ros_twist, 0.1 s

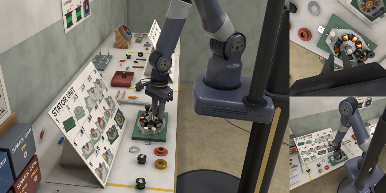R 302 184 885, 0 1 -100, 82 -57 0, 25. Base. Camera 136 1190 1483, 19 -87 -46, -97 -22 2

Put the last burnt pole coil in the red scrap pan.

twist: {linear: {x: -0.015, y: -0.087, z: 0.048}, angular: {x: 0.00, y: 0.00, z: 1.80}}
gripper: {position: 0.025}
cmd_vel: {linear: {x: 0.000, y: 0.000}, angular: {z: 0.00}}
